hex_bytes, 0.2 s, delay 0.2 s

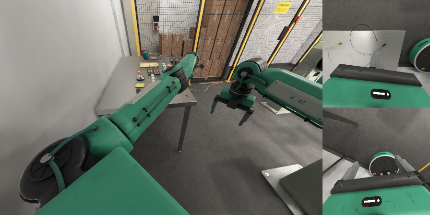R 291 341 347, 0 100 0, 77 0 -64, 110. L 203 408 769, 4 100 7, -3 8 -100, 0. Camera 1296, 0 64 77, 100 0 0

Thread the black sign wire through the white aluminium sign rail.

8008008008008008000007FF7FF7F3800800800FFF
